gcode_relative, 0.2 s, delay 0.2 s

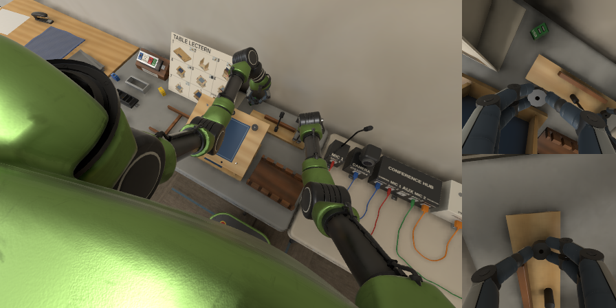R 676 -20 786, 0 1 -100, -100 0 0, 16, tips 0 -16 143, 12 18 146, -12 16 146. L 682 230 898, 0 0 -100, 41 -91 0, 16, tips 0 17 144, 12 -15 146, -12 -17 146. Base. Camera 88 31 1652, 35 20 -91, 50 -87 0

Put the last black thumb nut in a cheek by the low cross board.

T1 G91 G1 X-0.3 Y-0.1 Z0.5 A0.0 B0.0 C0.0 S1.2
T2 G91 G1 X0.0 Y0.0 Z0.0 A0.0 B0.0 C0.0 S0.7
